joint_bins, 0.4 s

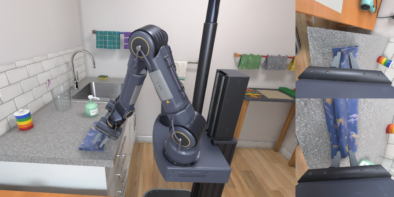R joints -59 44 -48 131 -3 -11 114, 446 -114 946, 58 1 -82, 82 1 58, 26. L joints -34 35 -11 130 -111 27 39, 441 88 947, 57 1 -82, 82 1 57, 25. Torso joints 562. Base. Camera 220 729 1451, -1 -92 -39, -100 0 3

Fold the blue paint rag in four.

108 117 115 138 132 136 125 60 118 115 127 137 148 130 114 59 128 128 128 128
